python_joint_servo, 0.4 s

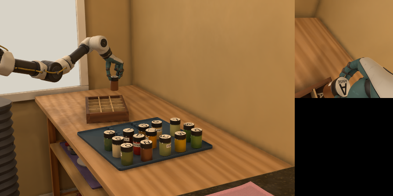R joints 73 -4 48 -8 -78 10, 752 -209 165, 0 0 -100, 99 -14 0, 39, tips 15 20 124, 24 73 126, 7 74 126, -10 43 56, -22 42 51. Torso joints 252. Base. Camera -860 -1678 637, 76 59 -26, 61 -79 -1
arm.servo_j([1.266, -0.064, 0.844, -0.144, -1.356, 0.174])
arm.gripper.move(0.039)
arm.move_thumb(0.015, 0.020, 0.124)
arm.move_index(0.024, 0.073, 0.126)
arm.move_middle(0.007, 0.074, 0.126)
arm.move_ring(-0.010, 0.043, 0.056)
arm.move_little(-0.022, 0.042, 0.051)
torso.move(0.252)
base.move(0.000, 0.000, 0.000)

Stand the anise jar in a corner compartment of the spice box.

arm.servo_j([1.177, -0.058, 0.808, -0.147, -1.231, 0.185])
arm.gripper.move(0.024)
arm.move_thumb(0.016, 0.035, 0.121)
arm.move_index(0.023, 0.065, 0.124)
arm.move_middle(0.006, 0.066, 0.123)
arm.move_ring(-0.011, 0.043, 0.056)
arm.move_little(-0.021, 0.041, 0.052)
